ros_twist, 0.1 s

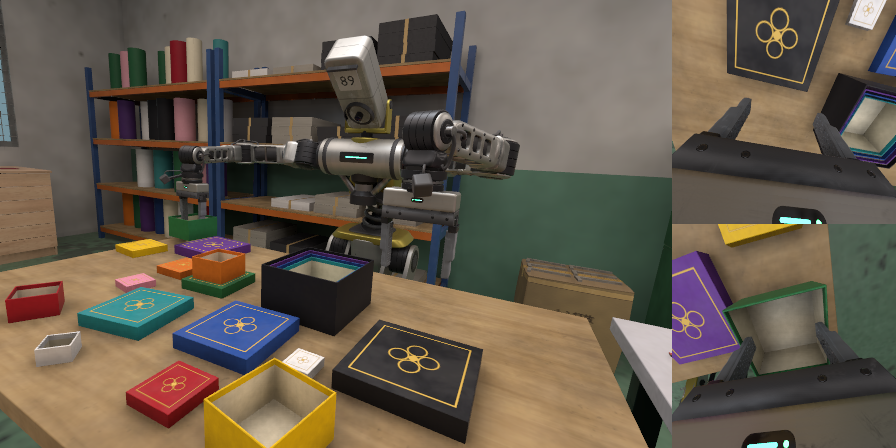R 346 -478 879, 0 0 -100, -7 -100 0, 84. L 560 331 938, 0 0 -100, 1 -100 0, 88. Base. Camera 1082 462 1097, -87 -46 -19, -48 87 5

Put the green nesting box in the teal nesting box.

right_twist: {linear: {x: 0.020, y: 0.191, z: 0.091}, angular: {x: 0.00, y: 0.01, z: 0.08}}
right_gripper: {position: 0.088}
left_twist: {linear: {x: 0.000, y: 0.000, z: 0.000}, angular: {x: 0.00, y: 0.00, z: 0.00}}
left_gripper: {position: 0.088}
cmd_vel: {linear: {x: 0.000, y: 0.000}, angular: {z: 0.00}}
